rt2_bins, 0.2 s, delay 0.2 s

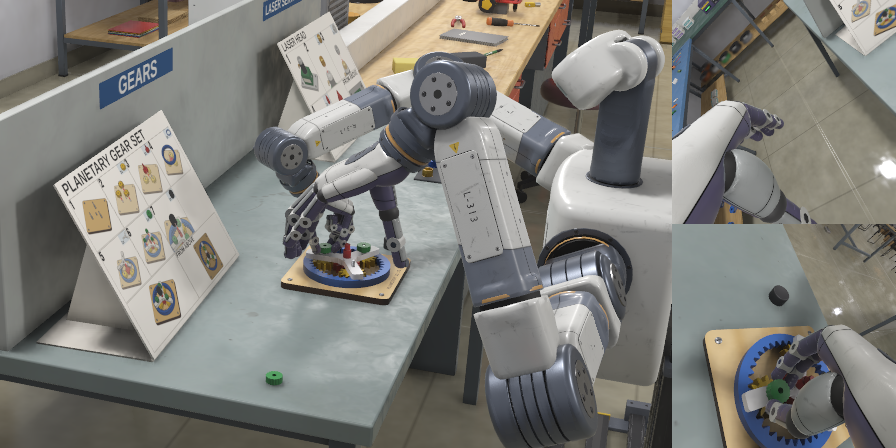R 532 -202 54, 1 -1 -100, -68 -73 0, 17, tips 14 30 124, 23 63 125, 6 62 125, -10 41 57, -22 41 52. L 322 458 338, 0 0 -100, -100 0 0, 96, tips 15 12 123, 21 -106 124, 4 -106 125, -13 -107 122, -28 -104 102. Camera 42 1581 828, 24 -90 -37, -96 -27 5

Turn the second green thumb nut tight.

0 128 128 128 128 128 128 249 127 125 129 128 130 129 128 130 129 128 128 128 128 129 127 128 128 128 128 128 128 0 128 128 128 128 128 128 128 128 128 128 128 128 128 128 128
